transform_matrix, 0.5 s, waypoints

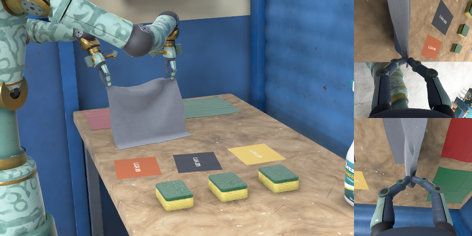R 437 -297 1033, 0 0 -100, 59 81 0, 0, tips 0 -8 95, 0 3 94. L 273 -182 1040, -11 -50 -86, -52 -71 48, 0, tips 0 -3 95, 0 -14 96. Camera -1115 -1172 1417, 84 46 -28, 47 -88 -4
right matrix: -0.807 0.590 -0.003 0.437 0.590 0.807 -0.001 -0.297 0.002 -0.002 -1.000 1.033; gripper: 0.000; thumb: 0.000 -0.008 0.095; index: 0.000 0.003 0.094
left matrix: 0.848 -0.518 -0.112 0.273 -0.498 -0.705 -0.505 -0.182 0.182 0.484 -0.856 1.040; gripper: 0.000; thumb: 0.000 -0.003 0.095; index: 0.000 -0.014 0.096

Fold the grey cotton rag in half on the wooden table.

right matrix: -0.807 0.591 -0.001 0.482 0.591 0.807 0.000 -0.236 0.001 0.000 -1.000 0.967; thumb: 0.000 -0.001 0.092; index: 0.000 -0.004 0.091
left matrix: 0.822 -0.569 0.005 0.317 -0.532 -0.772 -0.349 -0.123 0.203 0.284 -0.937 0.972; thumb: 0.000 -0.007 0.094; index: 0.000 -0.008 0.095
